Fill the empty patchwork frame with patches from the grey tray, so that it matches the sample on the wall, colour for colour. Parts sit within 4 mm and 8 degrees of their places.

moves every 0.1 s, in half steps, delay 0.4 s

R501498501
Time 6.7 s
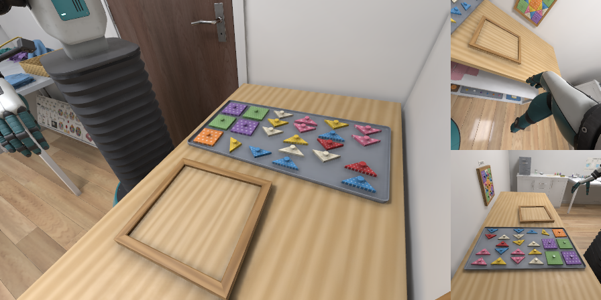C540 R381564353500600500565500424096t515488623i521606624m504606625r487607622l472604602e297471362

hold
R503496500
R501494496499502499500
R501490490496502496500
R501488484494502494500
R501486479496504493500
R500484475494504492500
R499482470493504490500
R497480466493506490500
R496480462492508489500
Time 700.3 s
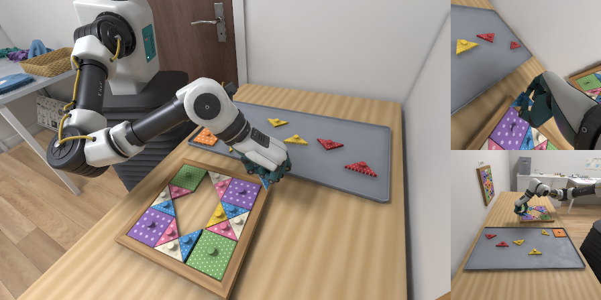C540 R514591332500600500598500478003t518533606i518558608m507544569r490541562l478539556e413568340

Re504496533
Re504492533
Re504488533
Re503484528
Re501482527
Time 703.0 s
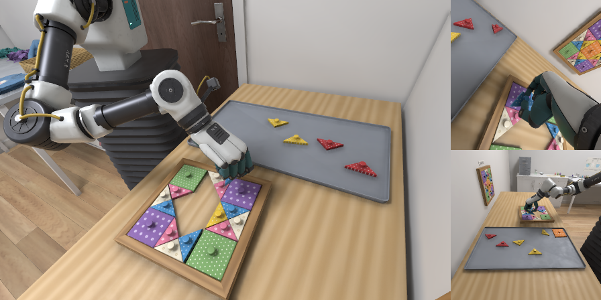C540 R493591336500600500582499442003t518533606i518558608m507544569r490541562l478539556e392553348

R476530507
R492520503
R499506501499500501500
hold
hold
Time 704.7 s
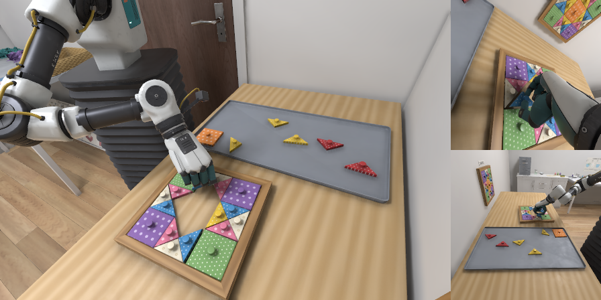C540 R476599339500600500561500420003t518533606i518558608m507544569r490541562l478539556e380550350

R500512506
R501508507
R501504507
R501502507
R500500506
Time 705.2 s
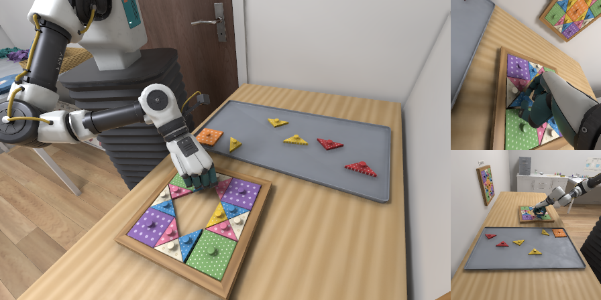C540 R476602340499600500561500420003t518533606i518558608m507544569r490541562l478539556e380555354

hold
hold
hold
Ri501499499
Ri500499500
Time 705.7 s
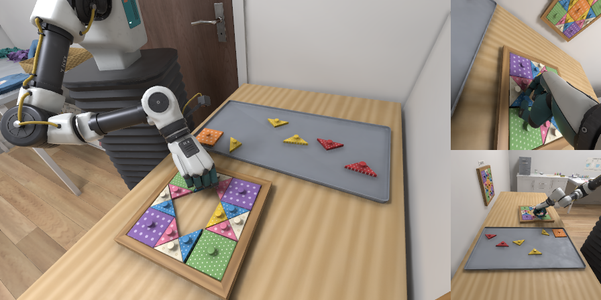C540 R476603341500600500561500420003t518533606i518558608m507544569r490541562l478539556e380560357

Rt500498500i500502500
Rt500495501i499504500
Rt500495500i499505499
Rt500498500i499505500m500500501r500500501l500500501
Rm500500503r500500502l500500502
Rm500500504
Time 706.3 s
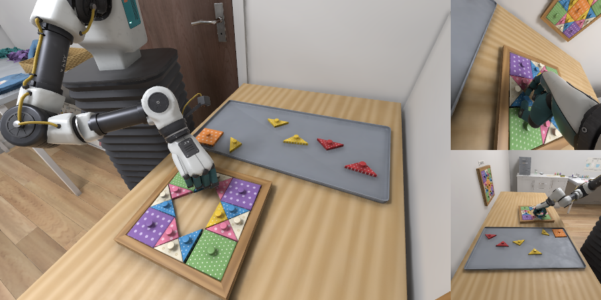C540 R476603341500600500561500420005t518532606i518559608m507544569r490541562l478539556e380560357

R501496501r500500502l501500502
Rr500500502
R501486501r500500502
R500468503m499500501l500500501
R508454508
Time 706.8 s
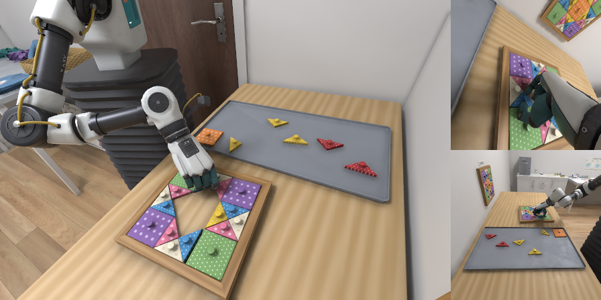C540 R476603341500600500561500420011t518528606i517565608m507543573r490541564l478539558e380560357

R523448517500496500500
R542454525500492500500
R558466533500488500500
R569478541500486500500
R578486547500484500500
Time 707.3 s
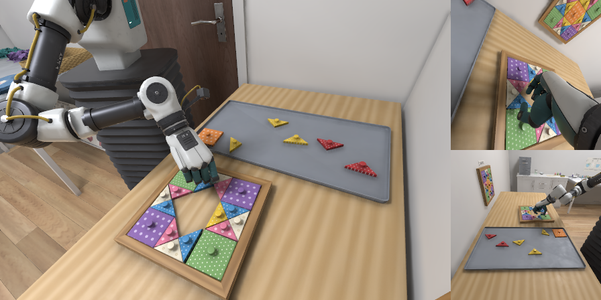C540 R477597341500600500561500421011t518528606i517565608m506543574r490541566l478539560e381554353

R588492554500480500500
R593496557500478500500
R595496558499478499500
R593496557499480499500
R592498555499480499500
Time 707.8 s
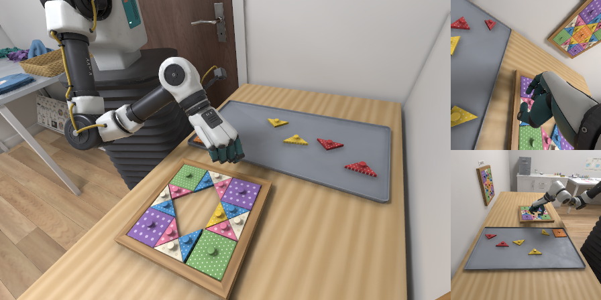C540 R493591350500600500570500428011t518528606i517565608m506543574r490541566l478539560e400575371

R592496555499480499500
R591498554500480500500
R592502555500480500500
R591510554499480499500
R575522547499482499500
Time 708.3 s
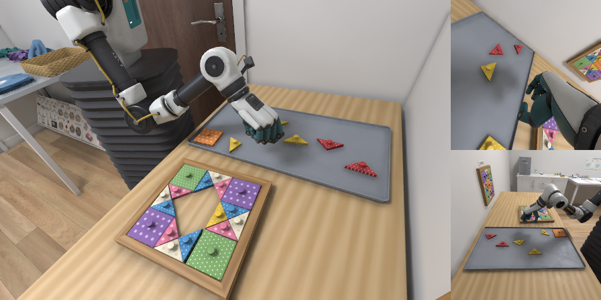C540 R517591364500600500582500442011t518528606i517565608m506543574r490541566l478539560e428581396

R558532538500488497500
R535536524500494497500
R518532513
R504520504
R500508503
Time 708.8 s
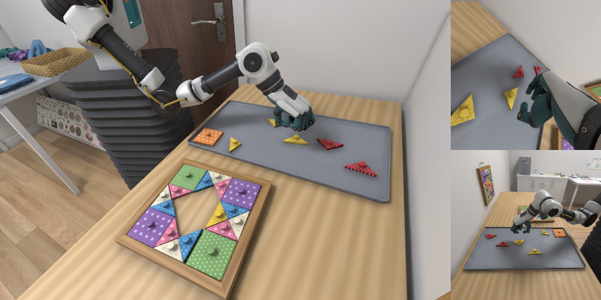C540 R539595377499600500590501457011t518528606i517565608m506543574r490541566l478539560e446574409

R499498501500500500500
hold
R499496501
hold
hold
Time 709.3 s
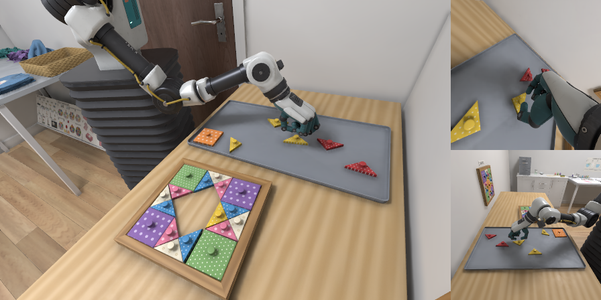C540 R543601379500600500591500458011t518528606i517565608m506543574r490541566l478539560e448573411

R496496501
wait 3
R499510501
R499524501
R496528501
R499520501
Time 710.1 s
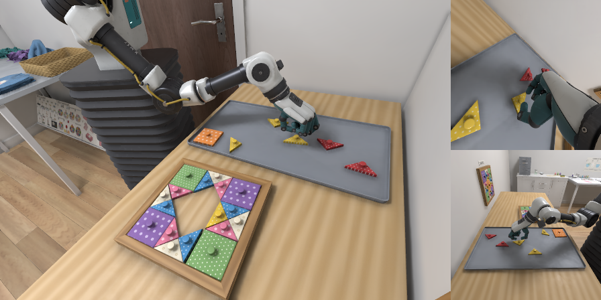C540 R543601379500600500591500458011t518528606i517565608m506543574r490541566l478539560e447574411

R499510501
hold
hold
Rt500505500i501495500
hold
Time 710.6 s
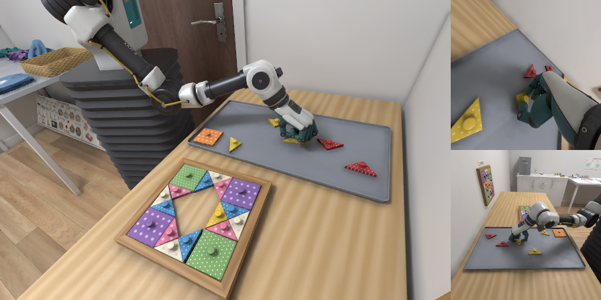C540 R543606379500600500591500458011t518528606i517565608m506543574r490541566l478539560e446574411

Ri501495500
Rt500497500i500495500
Ri500495500
Rt500499500i499500500
Rt500502499i500500499m500500499r500500499l501500499
Rm500500497r500500498l501500498
